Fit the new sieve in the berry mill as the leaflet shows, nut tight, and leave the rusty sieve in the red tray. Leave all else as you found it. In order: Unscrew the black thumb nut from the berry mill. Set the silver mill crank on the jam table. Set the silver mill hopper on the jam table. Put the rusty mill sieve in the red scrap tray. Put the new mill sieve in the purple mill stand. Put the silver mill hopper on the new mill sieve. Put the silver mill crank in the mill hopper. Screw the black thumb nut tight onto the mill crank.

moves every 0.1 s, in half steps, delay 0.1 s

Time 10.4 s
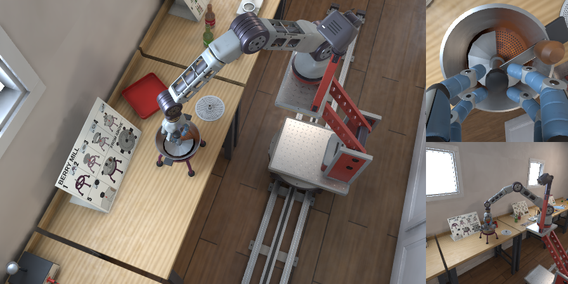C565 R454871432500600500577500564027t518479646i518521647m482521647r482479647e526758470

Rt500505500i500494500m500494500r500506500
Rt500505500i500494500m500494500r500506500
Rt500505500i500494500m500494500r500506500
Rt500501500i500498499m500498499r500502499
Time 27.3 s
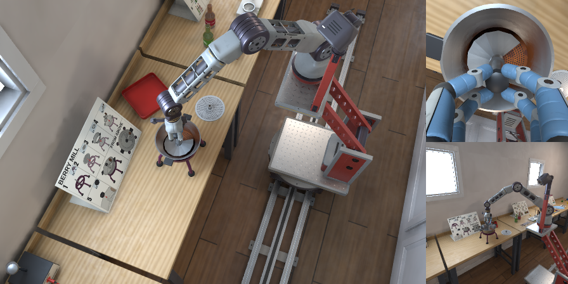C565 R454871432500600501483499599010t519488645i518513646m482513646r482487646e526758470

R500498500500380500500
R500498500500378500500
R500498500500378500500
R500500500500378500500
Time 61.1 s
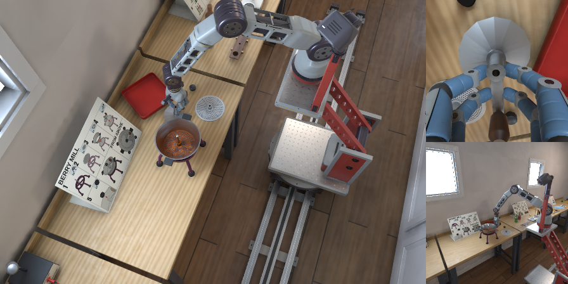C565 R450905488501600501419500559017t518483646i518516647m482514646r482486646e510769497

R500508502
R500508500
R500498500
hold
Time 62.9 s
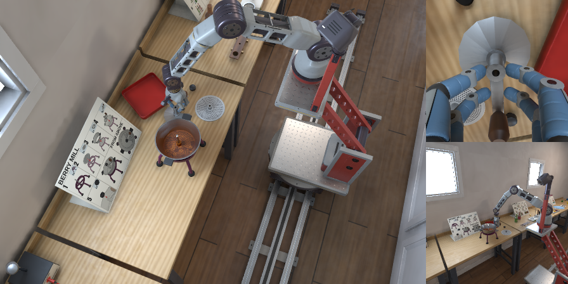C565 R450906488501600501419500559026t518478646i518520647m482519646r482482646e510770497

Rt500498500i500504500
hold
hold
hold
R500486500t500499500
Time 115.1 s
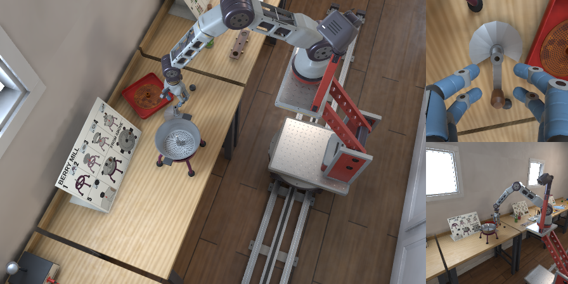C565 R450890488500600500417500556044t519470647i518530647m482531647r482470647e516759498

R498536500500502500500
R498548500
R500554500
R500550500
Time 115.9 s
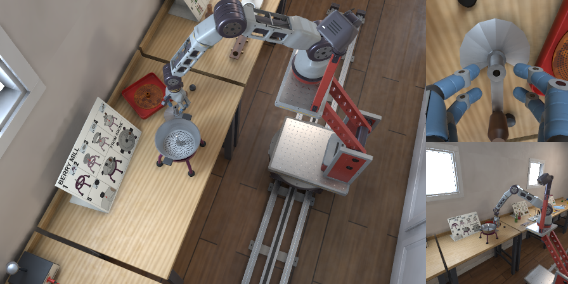C565 R450905488500600500418500557044t519470647i518530647m482531647r482470647e510769497

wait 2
Rt500503500i500496500m500497500r500503500
Rt500505500i500494500m500495500r500505500
Rm500495500r500505500
Rt500505500i500494500m500495500r500505500
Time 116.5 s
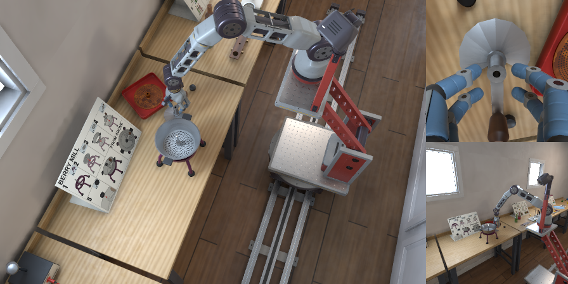C565 R450906488500600500418500557037t519474647i518526647m482528647r482473647e510770497

Rt500505500i500494500m500495500r500505500
Rt500505500i500494500m500495500r500505500
Rt500505500i500494499m500495500r500505500
Rt500505500i500494499m500495500r500505500
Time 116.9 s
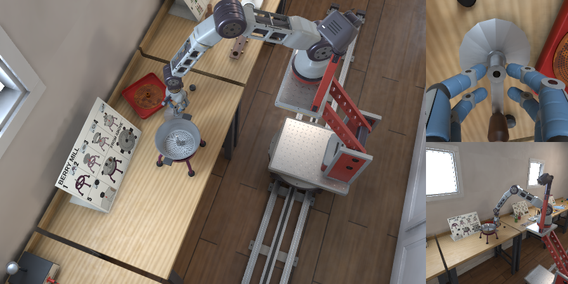C565 R450906488500600500418500557024t519480647i518519647m482522647r482479647e510769497

Rt500505500i500499500m500495500r500505500
Rt499500500m500495500r500505500
Rm500495500r500505500
Rm500495500r500505500
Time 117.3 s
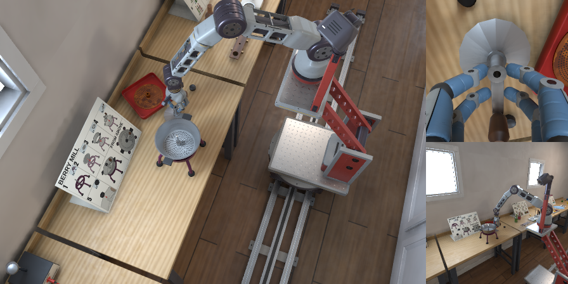C565 R450906488500600500418500557022t518481647i518519647m482517647r482484647e510769497

Rt500505498i500493498m500495498r500505498
Rt500513496i500482493m500484493r500516493
Rt500520492i500472487m500474487r500526487
Rt500521491i500470485m500471485r500529485
Rm500472485r500528485
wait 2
R500484500
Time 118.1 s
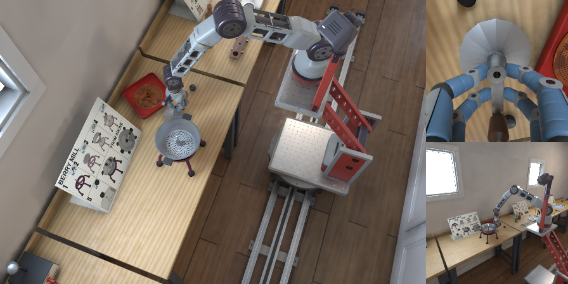C565 R450906488500600500418500557018t518483646i518517647m482514646r482486646e510770497

R500466500
R500438500
R500418500
R500398500
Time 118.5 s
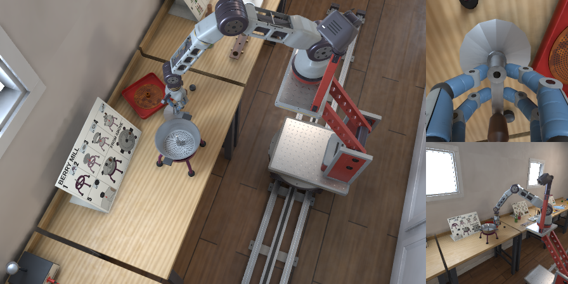C565 R450900488500600500418500557018t518483646i518517647m482514646r482486646e512766497

R500388500498502500500
R502382500
R502382498
R503384486500498498500
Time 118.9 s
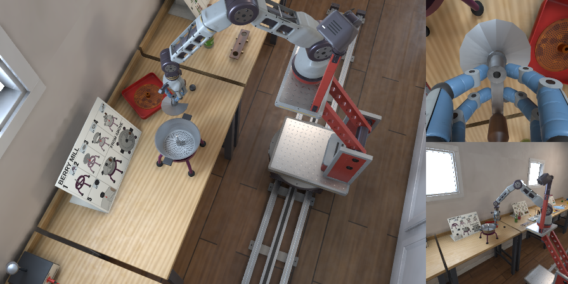C565 R450879488499600499418500558018t518483646i518517647m482514646r482486646e521753499

R502390472500496500500
R506404446500490500500
R511420423500486500500
R514440403500484498500
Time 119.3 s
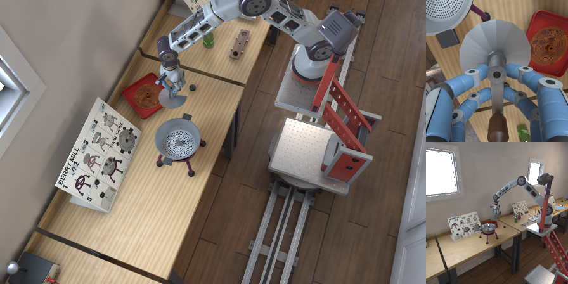C565 R451857483499600499416500555018t518483646i518517647m482514646r482486646e530743498

R515454395500482498500
R514466390500480500500
R517474387500480500500
R517482389500482500500
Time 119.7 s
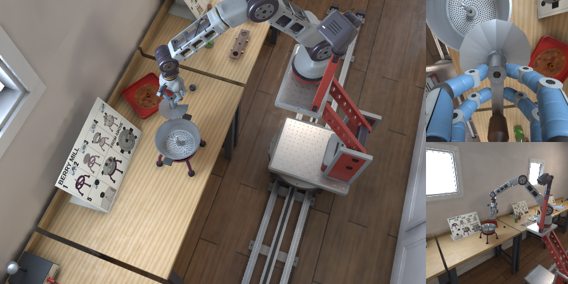C565 R453847462500600500410500544018t518483646i518517647m482514646r482486646e534742489

R514494392500482500500
R511516412498486500500
R508536436498490500500
R504542466
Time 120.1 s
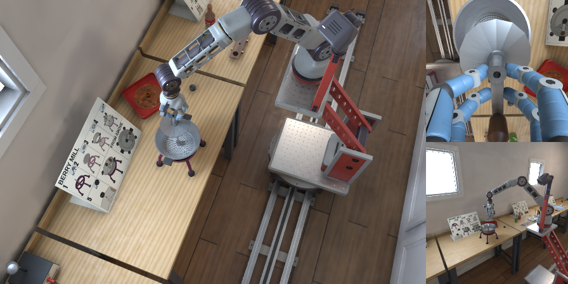C565 R455846441500600500406500533018t518483646i518517647m482514646r482486646e534745479

R502534484
R500518498
hold
hold
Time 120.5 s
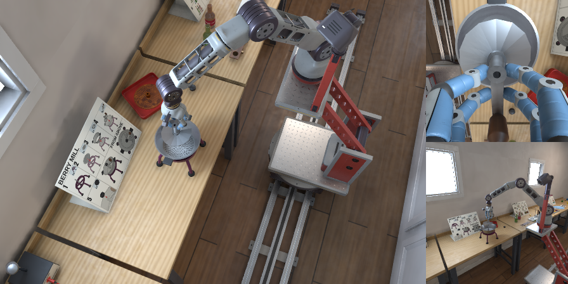C565 R456853437500600500405500531018t518483646i518517647m482514646r482486646e532749475

hold
hold
R500502500t500521490i500470485m500473486r500527486
R500506500
R500510500
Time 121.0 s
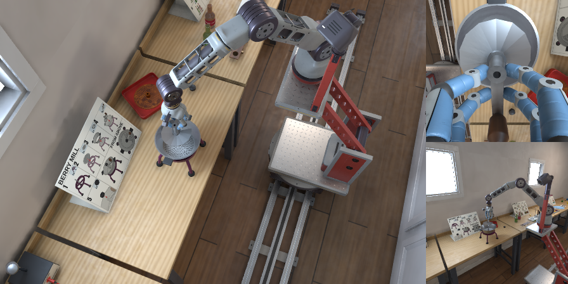C565 R456853437500600500405500531018t518483646i518517647m482514646r482486646e532748476

R500510500
R500510500
R500510500
R500510500
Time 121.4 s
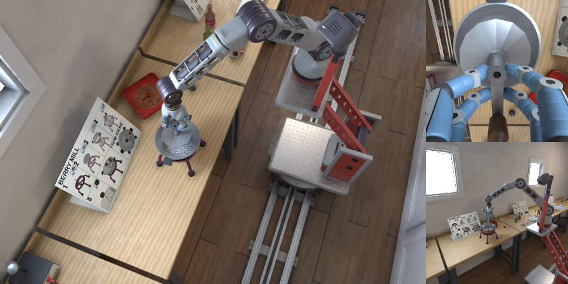C565 R456856437500600500405500531018t518484646i518517647m482514646r482486646e531749475

R500510500
R500510500
R500510500
R500510500
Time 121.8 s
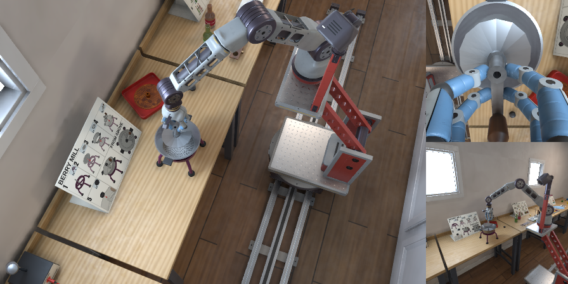C565 R456858437500600500405500531018t518484646i518517647m482514646r482486646e531750475

R500510500
R500510500
R500510500
R500510500
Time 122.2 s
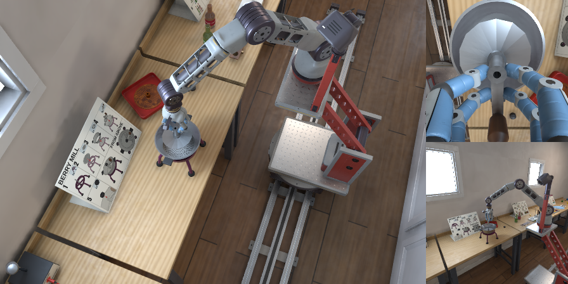C565 R456860437500600500405500531018t518484646i518517647m482514646r482486646e530751475

R500510500
R500510500
R500510500
R500510500
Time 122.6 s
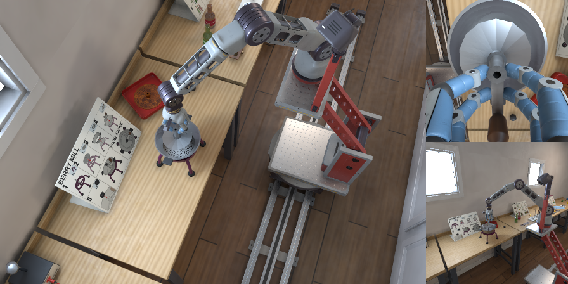C565 R456863437500600500405500531018t518484646i518517647m482514646r482486646e529752474

R500510500
R500508500
hold
hold
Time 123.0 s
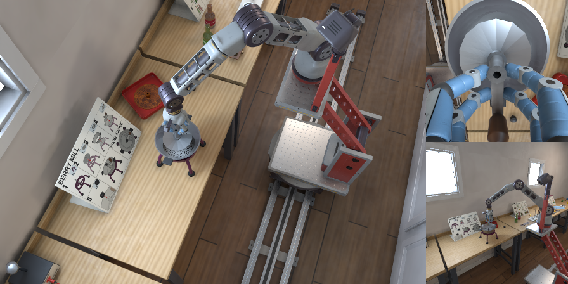C565 R456865437500600500405500531018t518484646i518517647m482514646r482486646e529753474

hold
R500512500
R500528500
R500544500
R500548500
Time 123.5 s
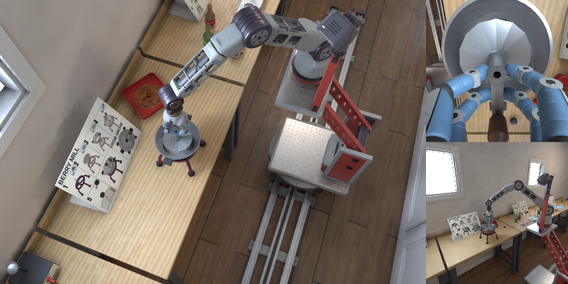C565 R456869437500600500405500531018t518484646i518517647m482514646r482486646e528754473

R500544500
R500534500
R500522500
R500516500
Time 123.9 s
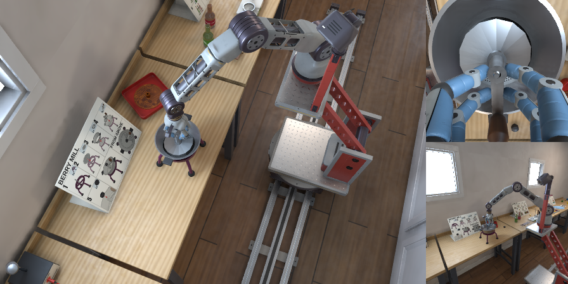C565 R456877437500600500405500531018t518484646i518517647m482514646r482486646e525758472

R500508500
R500502500
hold
hold
hold
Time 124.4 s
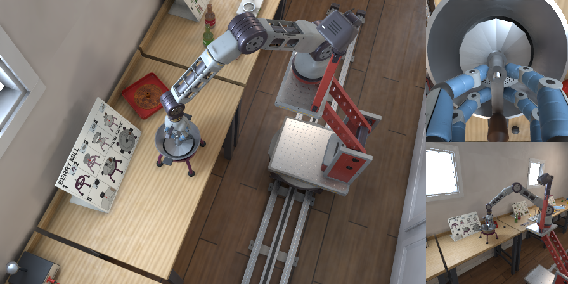C565 R456879437500600500405500531018t518484646i518517647m482514646r482486646e524760472

Rt500511496i500484494m500486495r500514495
Rt500499500i500499500m500499500r500501500
Ri500501500m500501500r500499500
hold
R500500500t500500499i500500499m500500499r500500499
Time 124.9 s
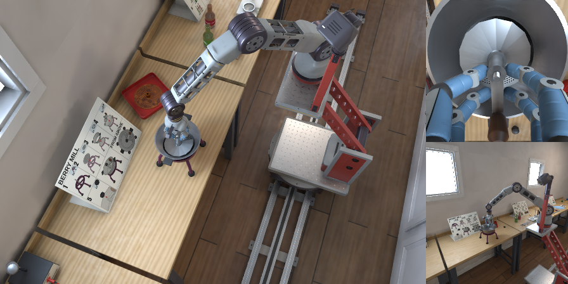C565 R456879437500600500405500531022t518481647i518519647m482516647r482484647e524760472

Ri500500499m500500499r500500499
Rt500496500i500504500m500505500r500495500
Rt500492500i500507500m500509500r500490500
Rt500494500i500505500m500508500r500492500
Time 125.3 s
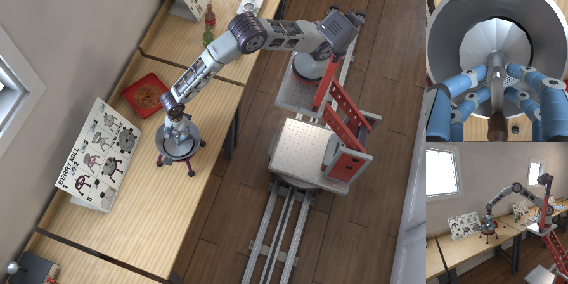C565 R456879437500600500405500531026t518479646i518521647m482519646r482481647e524760472

Rt500498500i500502500m500504500r500496500
hold
hold
R500486500t500499500i500502500m500502500r500498500
R500468500500498500500
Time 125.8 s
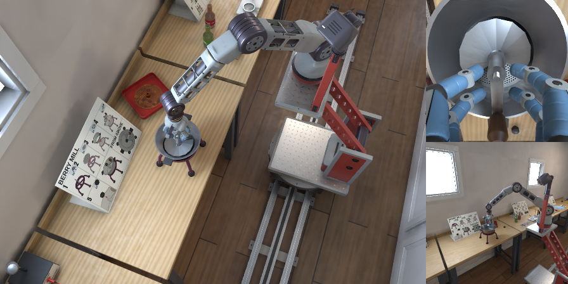C565 R456878437500600500405500531034t518475646i518525647m482524646r482475647e524760472

R502442502500488502500
R502424509499478506500
R503412525495470511500
R504416544495464515500
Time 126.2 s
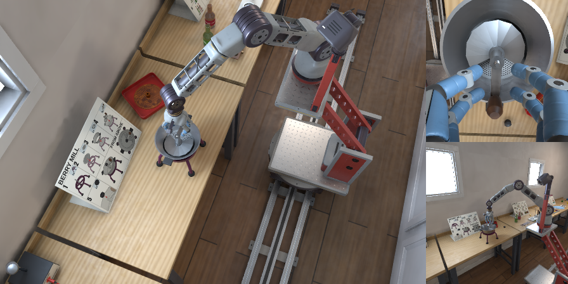C565 R456866438497600499402497522037t518474646i518527647m482526646r482474647e528754474

R509442572496462520500
R510474590497464522500
R511508605499468524500
R511530605501468525500
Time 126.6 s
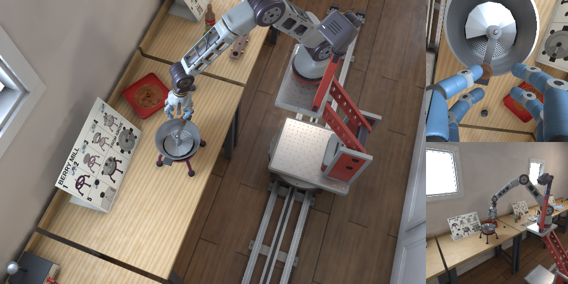C565 R457857452484599493401484497037t518474646i518527647m482526646r482474647e538740484

R511546605505468524500
R510554603510466519500
R509558598513468513500
R509560596514468509500
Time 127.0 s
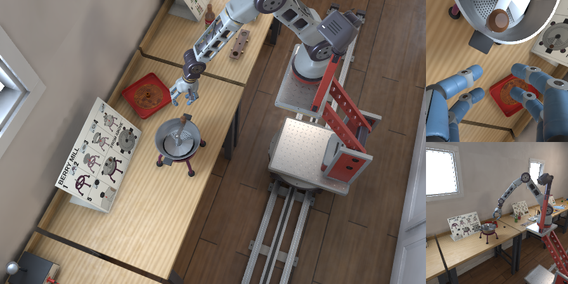C565 R460866473472596492408471474037t518474646i518527647m482526646r482474647e540735494

R507562596516468503500
R507564596517468496500
R505564595519468490500
R507562598518468484500
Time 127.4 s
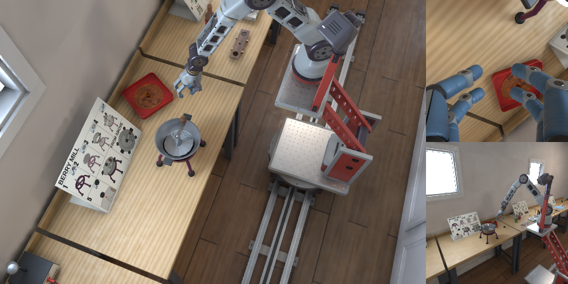C565 R462878492473596495417474451037t518474646i518527647m482526646r482474647e534739501

R505562597515468481500
R505564595512468476500
R505570589510468476500
R505576579507466477500
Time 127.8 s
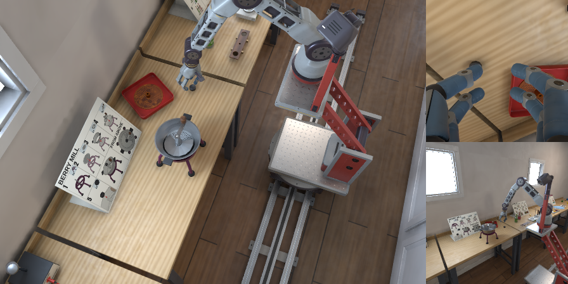C565 R464891511488599499427490432037t518474646i518527647m482526646r482474647e524747510

R503580558504466482500
R502576537503468486500
R500560516502478492500
R499540506
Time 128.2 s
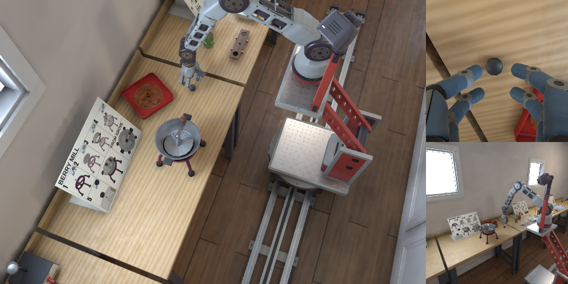C565 R465906522500600500444500417037t518474646i518527647m482526646r482474647e514760518

R500520502
R500508500
hold
hold
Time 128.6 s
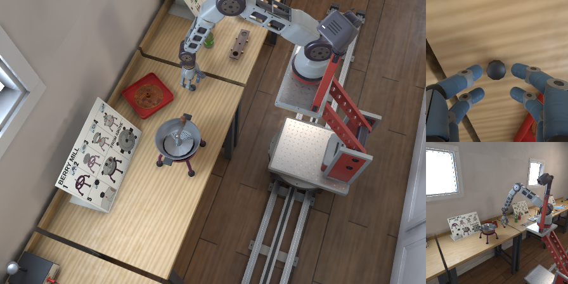C565 R465910522500600500446500416037t518474646i518527647m482526646r482474647e512765519

hold
R502508500t500503500i500496500m500497500r500503500
R504518501t500502500i500496499r500503499
R504530499t500508498i500487497m500487497r500513497
R502536498t500501500i500498500m500498500r500502500
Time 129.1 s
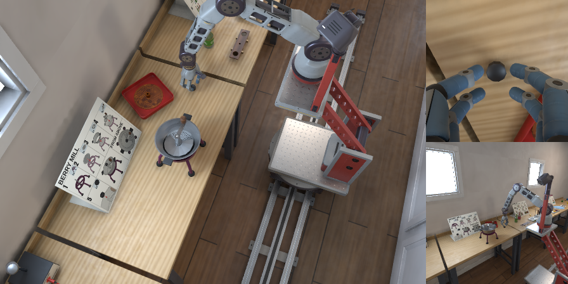C565 R465912522500600500446500416032t518476646i518524647m482524646r482475646e511766519

R500534500t500503499i500495499m500495499r500504499
R500524500t500499501i500504501m500504501r500497501
R500510500r500498501
Ri500503501m500503501
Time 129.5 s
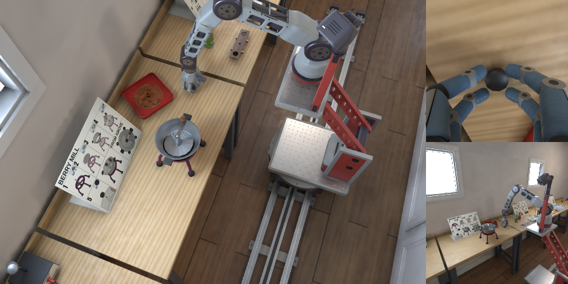C565 R466918522500600500446500416024t518479645i518519645m482519646r482481645e508770519

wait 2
Rt500503500i500497500m500497500r500503500
Rt500504500i500496500m500495500r500504500
Rt500504500i500496500r500505500
Rt500504500i500496500m500495500r500505500
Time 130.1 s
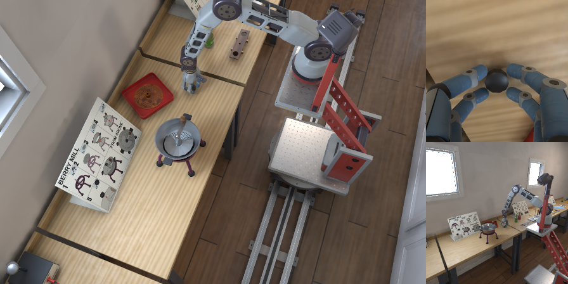C565 R466918522500600500446500416023t518481646i518520646m482520646r482481646e508771519

Rt500504500i500496500m500495500r500505500
Rt500504500i500496500m500495500r500505500
Rt500499500i500495500m500499500r500505500
Rt500501499i500497499m500497499r500503499
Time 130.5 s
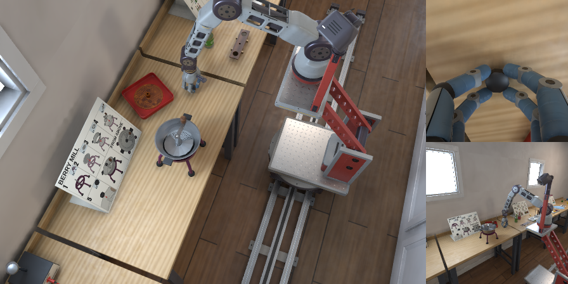C565 R466918522500600500446500416015t518485647i518516647m482515647r482485647e508771519

Rt500505498i500493497m500492497r500507497
Rt500510497i500489495m500487495r500512495
Rt500509497i500488495m500487495r500513494
hold
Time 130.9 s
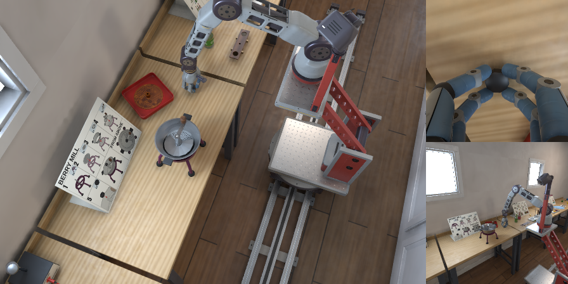C565 R466918522500600500446500416012t518486646i518514646m482513646r482487646e508771519

hold
R500486500500498500500r500511496
R500466498500494500500
R499438494500480500500
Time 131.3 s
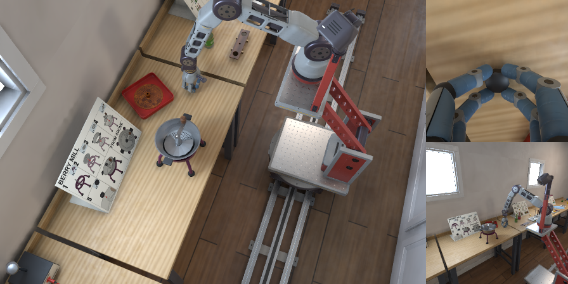C565 R466918522500600500446500416011t518487646i518514646m482513646r482488646e509770519

R499420485500464500500
R497404469500450500500
R495400450500442500500
R494404433500436498500
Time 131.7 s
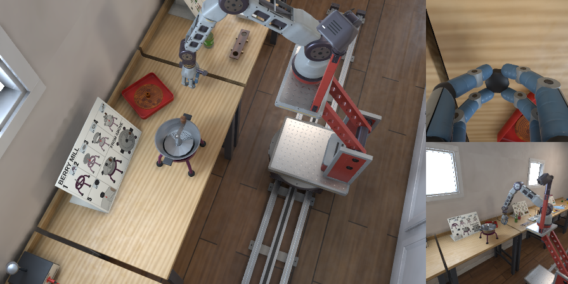C565 R465903519499600500466500406011t518487646i518514646m482513646r482488646e515759516

R493412421500434498500
R491422412500432500500
R490428406500430500500
R491436402500430500500
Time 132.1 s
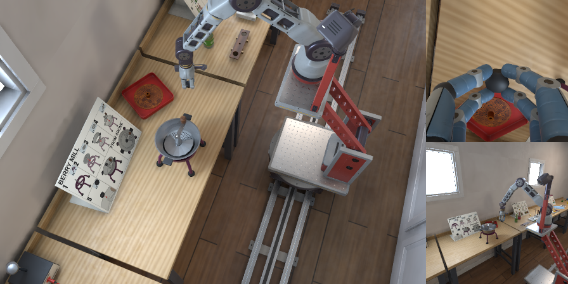C565 R464885504500600500510500401011t518487646i518514646m482513646r482488646e524748507

R490438397500430500500
R491440395500430500500
R489440395500430500500
R490442397500430500500
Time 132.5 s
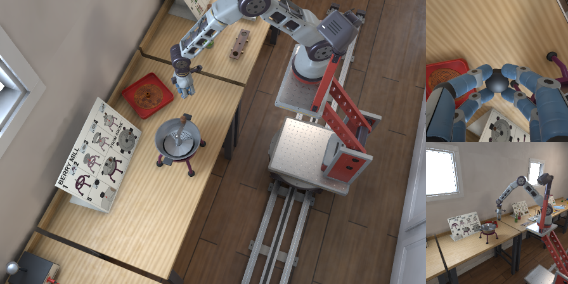C565 R461872484500600500556500417011t518487646i518514646m482513646r482488646e529744497

R490442397500432500500
R490442397500432500500
R491444395500432500500
R491450393500432500500
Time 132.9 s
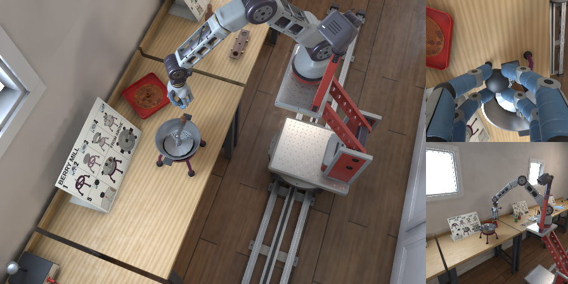C565 R459860463499600500588501453011t518487646i518514646m482513646r482488646e533743488

R490460391500432500500
R490486397500438500500
R490512410500444500500
R492546435500450500500
